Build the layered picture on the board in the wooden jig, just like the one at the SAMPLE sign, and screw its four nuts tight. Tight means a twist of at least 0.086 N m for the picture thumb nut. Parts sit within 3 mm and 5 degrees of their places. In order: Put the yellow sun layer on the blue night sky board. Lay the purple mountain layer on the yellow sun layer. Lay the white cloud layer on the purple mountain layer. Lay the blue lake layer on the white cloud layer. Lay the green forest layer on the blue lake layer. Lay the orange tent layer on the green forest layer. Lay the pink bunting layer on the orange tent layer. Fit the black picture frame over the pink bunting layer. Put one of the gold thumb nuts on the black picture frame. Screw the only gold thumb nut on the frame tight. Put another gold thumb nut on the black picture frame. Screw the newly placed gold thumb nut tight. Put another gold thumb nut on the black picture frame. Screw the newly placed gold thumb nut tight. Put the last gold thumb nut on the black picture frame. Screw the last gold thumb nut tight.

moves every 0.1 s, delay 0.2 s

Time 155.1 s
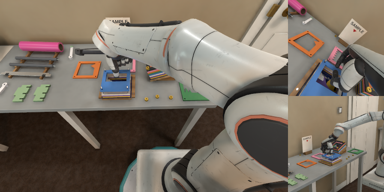C555 R468624373497600497496503600001t525551654i526582656m509564589r486560580l469560572e536529264 E500554

R501504500
R501509500
R501511500
R500508500t501508496i502492496r500501499
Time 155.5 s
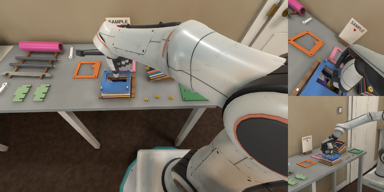C555 R468627373497600497496503600001t525551654i526582656m509564589r486560580l469560572e536529264 E500554

R501505499t500503499i500497499
Rt500499500i500501500r500499500
Rt500498500r500499500
Rt500498500i500502500
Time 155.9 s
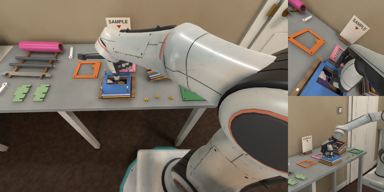C555 R468628373497600497496503600002t525550655i526583656m509564589r486560580l469560572e536529265 E500554

Rt500498500i500502500
hold
Rm500499502r500500501l500499501
Rt500499500m500499508r500499506l501497504
Rm500499508r500499505l502496506
Ri500501500m500500509r500498509l501498507
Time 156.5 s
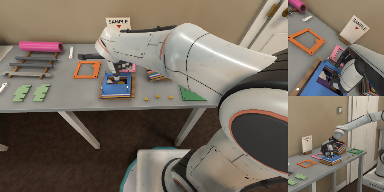C555 R468629373497600497496503600006t525547655i526585656m509563591r486559581l469559573e536529265 E500554

Rm500499507
Rm500498505r500499506l500500502
R501497500t499498500i499502500m500500503l500500502
R501489500m500501503r500500502l501500503
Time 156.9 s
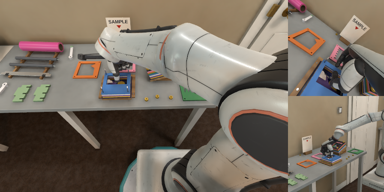C555 R468629373497600497496503600006t525547654i526587656m509561603r486557591l469556581e536529265 E500554

R501478500t500498500m500501502
R503464499r500500501l501500502
R508454498500503499500
R524457496500510499500l500500501
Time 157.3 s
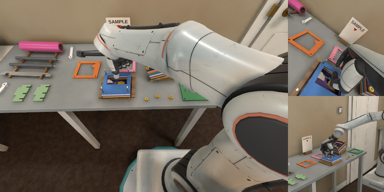C555 R468622373497600497496503600009t524545654i525589656m509562605r486557593l470556584e537529262 E500554

R539467494500516499500
R549473492500519499500
R552477491500521499500
R554480491499522498500
